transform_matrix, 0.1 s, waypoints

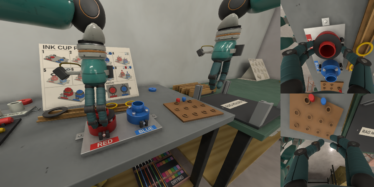R 399 -436 117, 2 -7 -100, 25 -96 8, 14, tips 0 -16 146, 12 15 147, -12 14 147. L 451 -28 62, -2 1 -100, 99 -15 -2, 67, tips 0 43 145, 12 -42 147, -12 -40 146. Base. Head -23 20. Camera 193 -37 208, 86 -37 -34, -40 -92 0
right matrix: 0.967 0.252 0.020 0.399 0.253 -0.965 -0.073 -0.436 0.000 0.076 -0.997 0.117; gripper: 0.014; thumb: 0.000 -0.016 0.146; index: 0.012 0.015 0.147; middle: -0.012 0.014 0.147
left matrix: 0.155 0.988 -0.022 0.451 0.988 -0.154 0.013 -0.028 0.009 -0.024 -1.000 0.062; gripper: 0.067; thumb: 0.000 0.043 0.145; index: 0.012 -0.042 0.147; middle: -0.012 -0.040 0.146
base: 0.000 0.000 0.000
head: -0.408 0.350

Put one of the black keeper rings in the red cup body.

right matrix: 0.967 0.253 0.022 0.399 0.254 -0.964 -0.084 -0.436 0.000 0.087 -0.996 0.117; middle: -0.012 0.015 0.147
left matrix: 0.155 0.988 -0.020 0.451 0.988 -0.155 0.000 -0.028 -0.003 -0.020 -1.000 0.062; gripper: 0.053; thumb: 0.000 0.043 0.146; index: 0.012 -0.041 0.147
head: -0.406 0.350
